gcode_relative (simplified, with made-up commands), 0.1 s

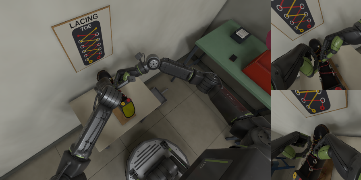R 564 -5 182, -36 84 -41, 91 22 -34, 0, tips 15 41 124, 17 53 125, 7 44 72, -9 40 64, -21 39 58. L 565 23 185, -4 -22 -97, -100 1 4, 0, tips 18 -36 106, 20 -50 108, 6 -44 67, -10 -41 60, -22 -40 54. Base. Camera 314 154 800, 27 -34 -90, -62 -78 11

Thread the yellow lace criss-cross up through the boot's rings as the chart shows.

T1 G91 G1 X-0.5 Y-0.3 Z0.3 A0.0 B0.0 C0.0 S5.0
T1 M100 (index) 0.1 2.0 0.1
